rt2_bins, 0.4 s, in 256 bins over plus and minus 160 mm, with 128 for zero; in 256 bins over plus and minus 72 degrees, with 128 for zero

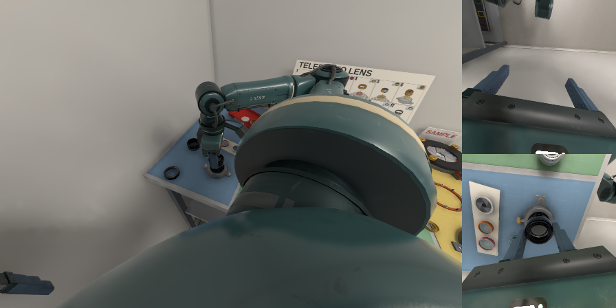R 294 -327 920, 0 0 -100, -46 89 0, 51. L 347 152 958, 1 1 -100, 0 100 1, 110. Base. Head -58 47. Camera 72 -67 1304, 36 -58 -73, -85 -53 0

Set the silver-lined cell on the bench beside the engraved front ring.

0 159 136 140 128 128 119 159 128 128 128 128 128 128 0 128 128 128 128 128
